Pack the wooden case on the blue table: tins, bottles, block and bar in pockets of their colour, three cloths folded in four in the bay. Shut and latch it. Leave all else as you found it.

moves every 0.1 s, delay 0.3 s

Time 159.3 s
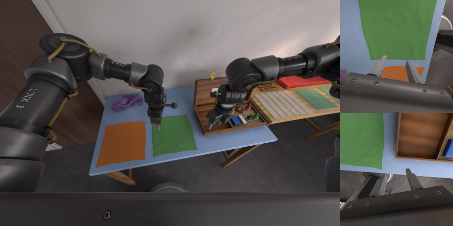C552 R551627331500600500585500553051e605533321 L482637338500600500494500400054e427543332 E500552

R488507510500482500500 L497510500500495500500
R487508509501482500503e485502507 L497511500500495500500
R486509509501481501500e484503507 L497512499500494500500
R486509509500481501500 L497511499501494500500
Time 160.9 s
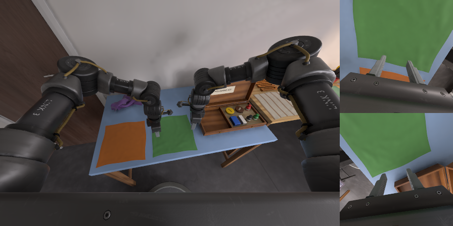C552 R528644343500600500501500600054e577544332 L478654337500600500518500402057e425557333 E500552

R498526500500495500500 L501509497
R500520500 L500507498
R501516500 L500505499
R500511500 L500505499
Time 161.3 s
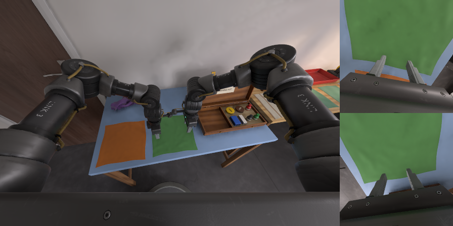C552 R524654344500600500482500598054e573549333 L478658336500600500518500402057e425559333 E500552

R500508499 L500505500
R500505500 L500506500
R500504500 L500505500
R500504500
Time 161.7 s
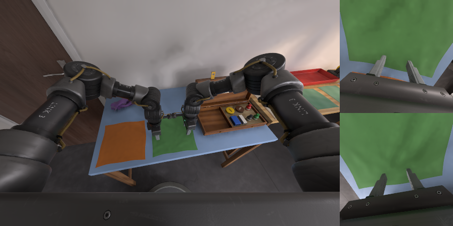C552 R523661343500600500482500598054e572555333 L478661335500600500518500402057e426561332 E500552

L500502499
R500501500
hold
L500500500500500500497
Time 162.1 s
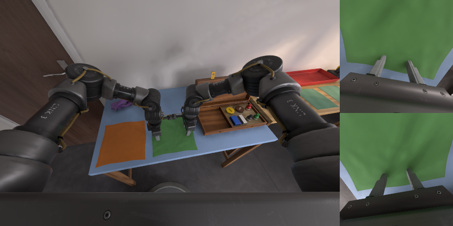C552 R523663344500600500482500598054e572556333 L478662335500600500518500402057e426562332 E500552

L500500500500500500509
hold
hold
hold
hold
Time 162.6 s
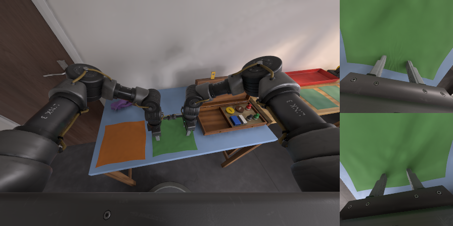C552 R523663344500600500482500598054e572556333 L478663335500600500518500402054e426562332 E500552

hold
R500501500 L500501500
R500502500500500500495 L500502500500500500493
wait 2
R500502500500500500490
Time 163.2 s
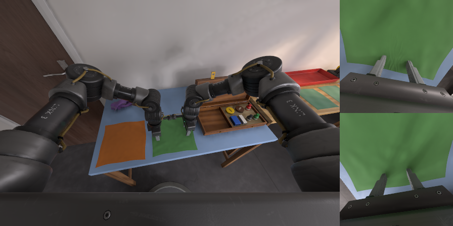C552 R523663344500600500482500598054e572557333 L478663335500600500518500402053e426562333 E500552

R500502500500500500494 L499501501500500500495
R500502500500500500504
hold
L500502500
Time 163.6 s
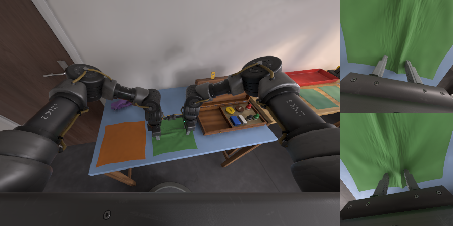C552 R523663344500600500482500598041e572557333 L478663335500600500518500402044e426562333 E500552

R501502500500500500494 L500502500500500500496
hold
R500502500500500500494
hold
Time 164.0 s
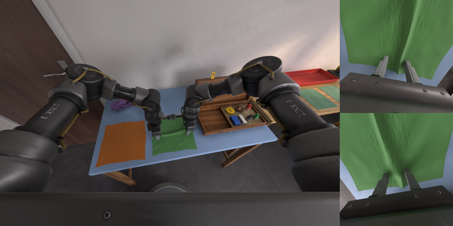C552 R523663344500600500482500598045e572557333 L478663335500600500518500402040e426562333 E500552

R500502500500500500494 L500501500500499500493
hold
hold
hold
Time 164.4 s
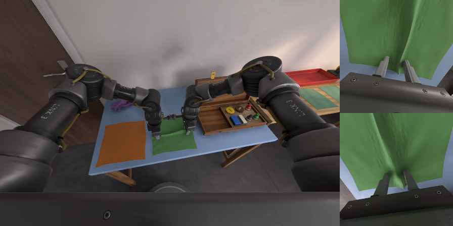C552 R523663344500600500482500598037e572557333 L478663335500600500518500402034e426562333 E500552

R500502500500500500495 L499502500500500500496
hold
R500502500500500500494 L499501500500500500493
hold
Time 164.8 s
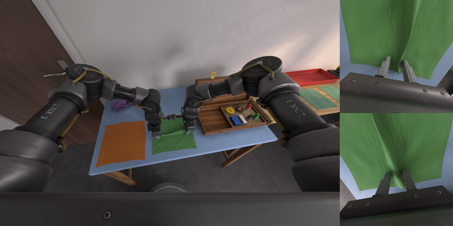C552 R523663344500600500482500598029e572557333 L478663335500600500518500402030e426562333 E500552

R500502501500500500495 L500502501500500500495
hold
R501502500500500500494 L500501501500500500494
hold
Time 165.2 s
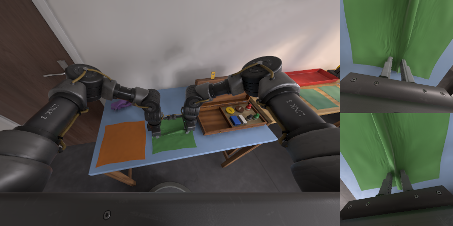C552 R523663344500600500482500598019e572557333 L478663335500600500518500402019e425562333 E500552

R501502500500500500496 L500502501500500500496
hold
R500502500500500500496 L499501500500500500496
hold
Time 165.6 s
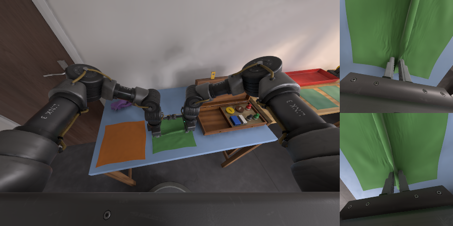C552 R523663344500600500482500598011e572557333 L478663335500600500518500402011e426562333 E500552

R500502501499500500497 L499502501500500500497
hold
hold
R501502500
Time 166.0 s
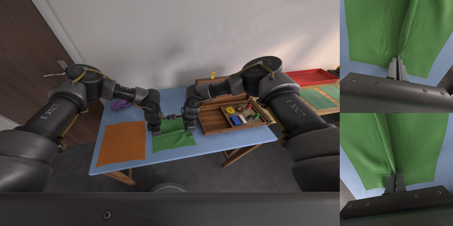C552 R523663344500600500482500598002e572557333 L478663335500600500518500402002e425562333 E500552

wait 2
R501498500 L499498501
R501495500 L499494501
R500489501e499489501 L500488501
R500484501 L500484501
R500480502 L500481501
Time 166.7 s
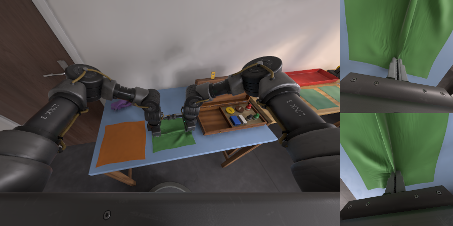C552 R523662344500600500482500598002e572557333 L478663335500600500518500402002e425562333 E500552

R500481502 L499481502
R500481504 L499481503
R499481504 L499481503
R499481504 L499481504
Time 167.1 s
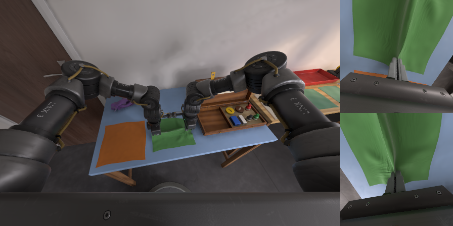C552 R523657344500600500482500598002e573551333 L478657336500600500518500402002e424557333 E500552

R499481504 L499481504
R499482504 L499482505
R499482505 L499483505
R499483506 L498483506e500484499
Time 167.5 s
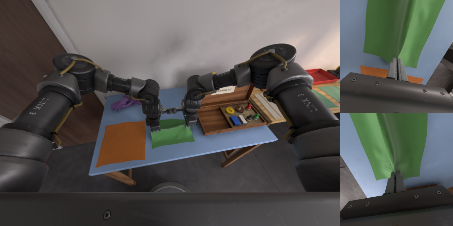C552 R523650345500600500482500598002e573546333 L477650337500600500518500402002e423552333 E500552

R499483508 L498483507
R499483509 L498483509
R499484510 L498484510
R498485511 L497484512
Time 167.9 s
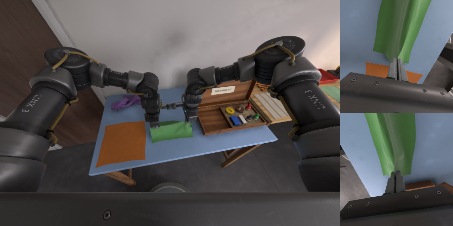C552 R523644347500600500482500598002e573543332 L477644339500600500518500402002e422549332 E500552

R498484513e495485498 L497485512
R498484514e494485498 L497485513
R498485514e493490499 L497486513
R499488513e495493499 L497487513
